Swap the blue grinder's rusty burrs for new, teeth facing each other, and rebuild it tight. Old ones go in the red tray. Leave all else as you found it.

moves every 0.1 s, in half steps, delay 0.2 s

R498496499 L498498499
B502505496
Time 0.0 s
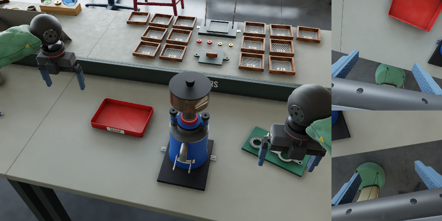C546 R570669359500600500598500481110e626638249 L410672446500600500598500481110e308635372

B508516485
B515530472
B521540464
B522543462
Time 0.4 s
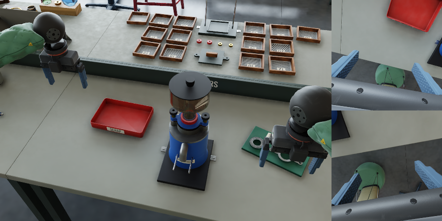C546 R569669357500600500597500476110e621637245 L415672453500600500597501476110e308635381

B519537467
B514526476
hold
hold
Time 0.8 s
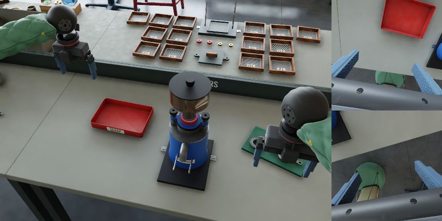C546 R566669357500600499595500469110e608638238 L419673464500600499595500469110e310635403

hold
hold
hold
hold
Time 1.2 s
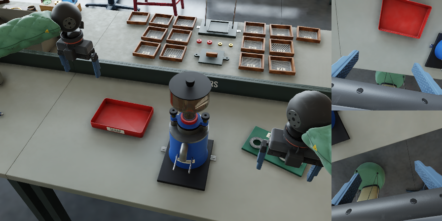C546 R568669354500600500595500468110e608638237 L421671463499600500595501468110e310635404

hold
hold
hold
hold
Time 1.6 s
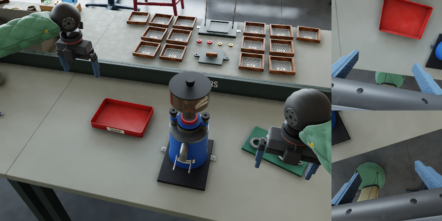C546 R567669355500600500595500468110e608638238 L420672463500600500595500468110e310635404

L512502483506500499470
L531506464511500495500
L550508443515498494500
L564510430519498494500e518494506
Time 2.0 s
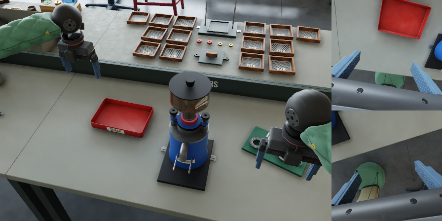C546 R567669355500600500595500468110e608638238 L425673459501600505595500468080e310635404

L572512422523498493500e524488507
L574512419524498490500e529488508
L572512420522498491500e535490510
L574512419522498491500e546486512
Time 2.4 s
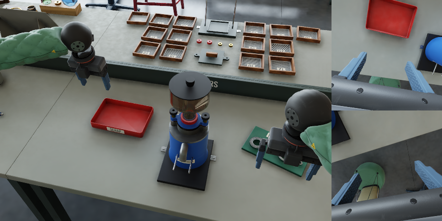C546 R567669355500600500595500468110e608638238 L438675445505598519595501470080e313632404

L574512419523498493500e555482514
L572512422523498493500e563482516
L576512423523498493500e572484518
L577514427523498493500e582484518
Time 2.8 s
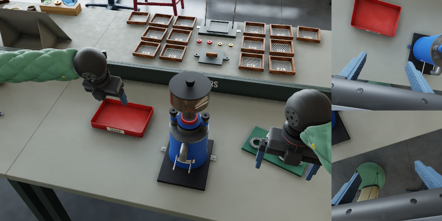C546 R567669355500600500595500468110e608638238 L454679429510593535596501472080e322627406

L582516430523500493500e594480515
L583516435523500493500e602480513
L588518438525498492500e614482512
L591518442525498492500e624486510
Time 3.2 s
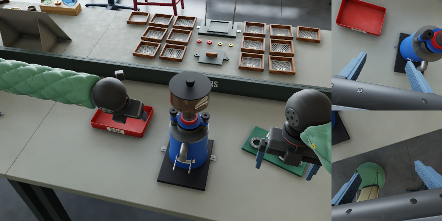C546 R567669355500600500595500468110e608638238 L471682415514585550596501473080e339622408

L593520448523498493500e627490505
L593522452523498493500
L593522460523498493500
L588520465523498493500
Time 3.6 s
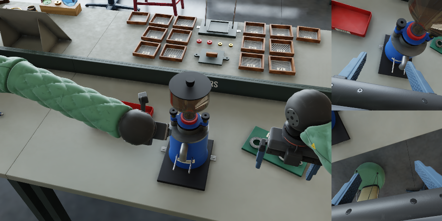C546 R567670355500600500595500468110e608637238 L491687404517575564597500474080e365619409

L572516473519500494500
L549512480514500497500
L522504491
L505500495
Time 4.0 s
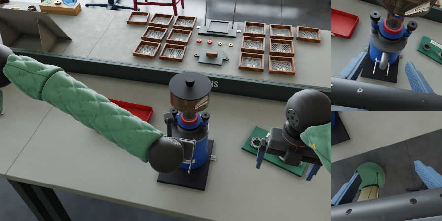C546 R567669355500600500595500468110e608637239 L507691398518564574597500476080e385618407

L498496499
hold
hold
hold
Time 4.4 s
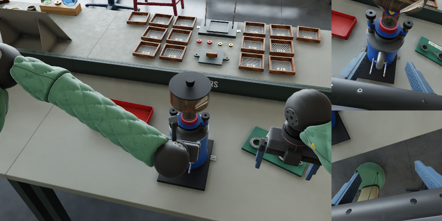C546 R567669355500600500595500468110e608637238 L508691398519564574597500475080e387619407

L495496497
hold
hold
hold
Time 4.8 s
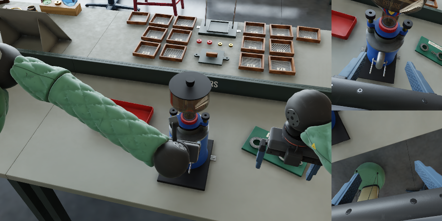C546 R567669355500600500595500468110e608637238 L507691398519564574597500475080e387618407

L498496499
hold
L498496509507500496475
L502498526521500493500
L504500542531500493500
L506500550537500491500
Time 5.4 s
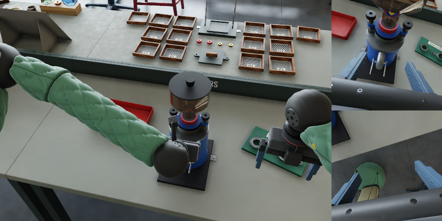C546 R567669355500600500595500468110e608637238 L508691401520559578597500475057e387618406

L504496551539500489500
L506496550539500489500
L506498550537500489500
L506500554533502492500
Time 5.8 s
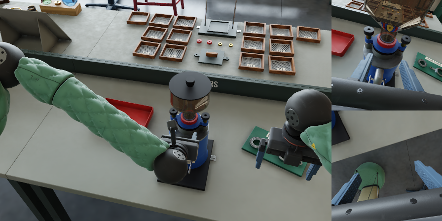C546 R567669355500600500595500468110e608637238 L509691411523536590597500475055e391617405

L507500556527502494500
L508500552518500496500
L509504547
L509504547504500499500
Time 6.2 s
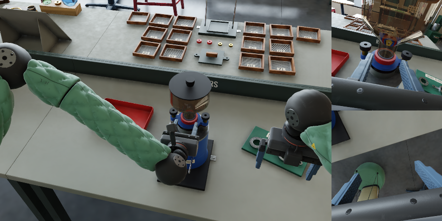C546 R567669355500600500595500468110e608637238 L511692421525518595597500475055e394618405

L509504545
L508504541
L507502531
hold
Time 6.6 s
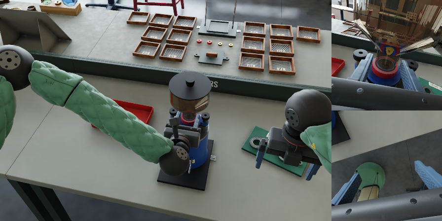C546 R567669355500600500595500468110e608637238 L513693431525515596597501475055e394620406

hold
hold
hold
L498496500500500498460
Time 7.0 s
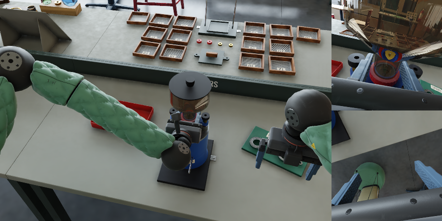C546 R567669355500600500595500468110e608637238 L514694434525515596597500475055e394621406

L498496500500500498460
L496498499500500500460
L497498497500500500460
R496498501500506500460 L497496497500500500490
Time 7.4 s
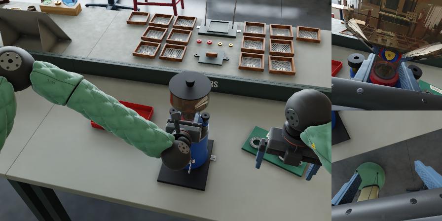C546 R567669355500600500595500468110e608637238 L514694434525515596597500475047e394621406

R487500515500534500460 L497486497500500500490
R479504534500566500460e493466539 L498472499500500500490
R472506546500590500460e487454550 L496456499
R468506547500598500460e485452551 L494446499
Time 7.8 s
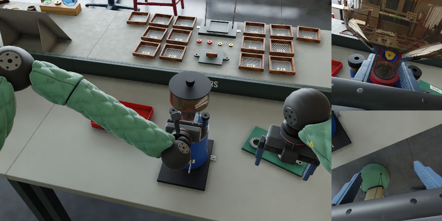C546 R565670359500600500585500447084e607634242 L514692434525515596597500475047e393620406

R468506547500600500474e484456555 L483440498500496500500
R470506548500602500500e481454558 L468438495500490500500
R469508550500602500500e479454560 L441452493500488500500
R469508550502602500500e477454559 L418466490502488500500
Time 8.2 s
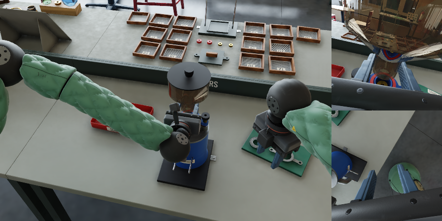C546 R559672369499600499530500405044e604624251 L511681434522516596597500478047e389613404

R468506548501598498500e484472561 L404474492502486500500
R470506546500598498500e488488564 L401476490500486500500
R472508548500600500500e494506569 L402476492500486500500
R473508550502602500500e491506568 L399476491500486500500
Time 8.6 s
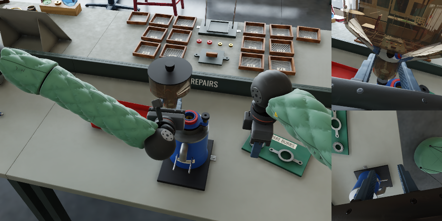C546 R553675381500600499452499412044e600617262 L491675432512516598599499487047e377608403

R471508550502602500500e492512570 L399476489500486502500
R468506548500600500500 L399476489500486502500
R466508549500602500500 L397474489500486500500
R469506550502602500500e467466563 L395476490500486500500
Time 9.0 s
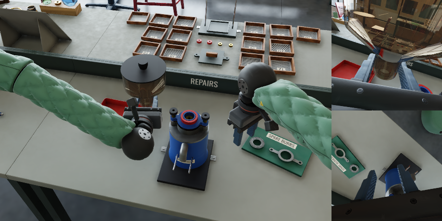C546 R548677390500600499410500457044e598618274 L474671430504516599600500496047e362604401

R471508550502602500500e476488565 L395476490502486500500
R471506550502602500500e479498567 L397478489502486500500
R470510548500602500500e470490566 L401478490500484500500
R471508550500602500500e460472565 L401476490500484500500
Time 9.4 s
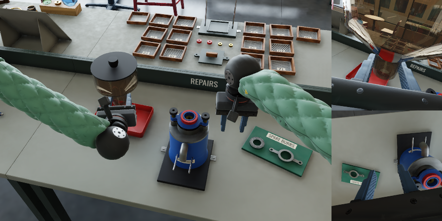C546 R542679401500600500404500528044e593613285 L453667428495515599600500505047e345602398

R470506548500600500500e470492566 L399476489500486500500
R469506550502604500500e473500568 L399476489500488500500
R468510548500604500500 L418482490500490500500
R471508550500602500500e462494566 L440486491500490500500
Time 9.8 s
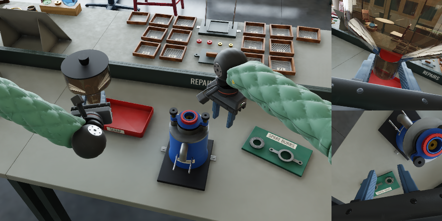C546 R535682413500600500455500589044e587610296 L431663426485516598599500515047e328600394

R471508550500602500500e466504567 L466490496
R473508550500600500500e464502566
R474506545502592500500e456488559
R476504538501582498500
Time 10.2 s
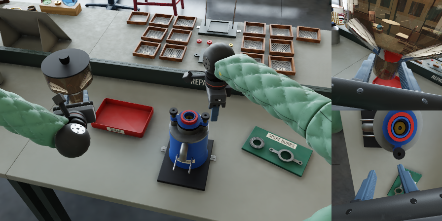C546 R530684423499600500524500597044e580608306 L425661426482516597598500519047e321601391

R483500523500554500500
hold
hold
L501496496
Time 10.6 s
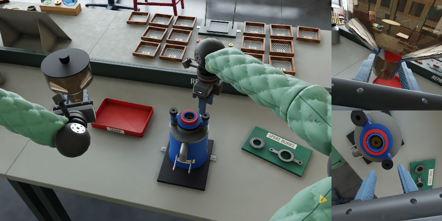C546 R527685428500600500553500585044e574604312 L424661426482516597598500519047e322601391

hold
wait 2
R497494497
hold
hold
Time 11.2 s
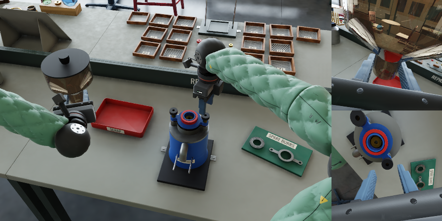C546 R527684427500600500553500585044e574604312 L425661426482516597598500519047e322601391

hold
R500514498
R500528500
R500540500
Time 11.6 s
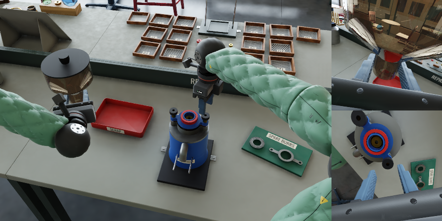C546 R527685427500600500553500585044e574605312 L425661425482516597598500519047e322601391

R500538500
R500536498
R497526497
R497514497
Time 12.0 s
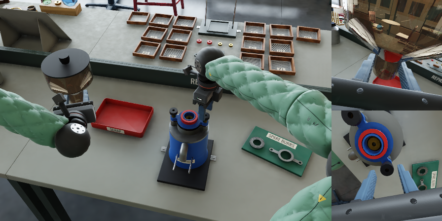C546 R527694428500600500553500585044e575608314 L425661426482516597598500519047e322601391

R499504496501500498500
R500498498
hold
hold
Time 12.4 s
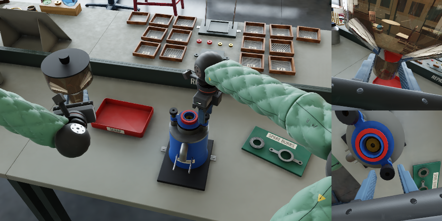C546 R527696427501600500553499585044e575608314 L425661425482516597598500519047e322601391

hold
R500496498500494500460
R500496498500482500460
R500496498500446500460
R500496498500410500470e512536518
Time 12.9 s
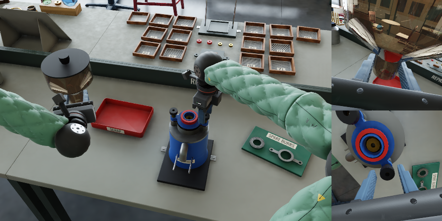C546 R527696428500600500548499588029e576609314 L425661426482516597598500519047e322601391

R500496498498388500500
R500496498498384500500
R500496498500386500500e512542518
R500496498500384500500
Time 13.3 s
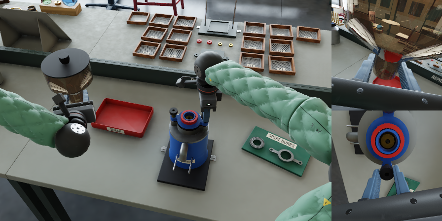C546 R527696428500600500469500595026e580616314 L425661425482516597598500519047e322600391

R500496498500386500500
R500496498500386500500e508538517
R500496498500386500500
R500496498500386500500
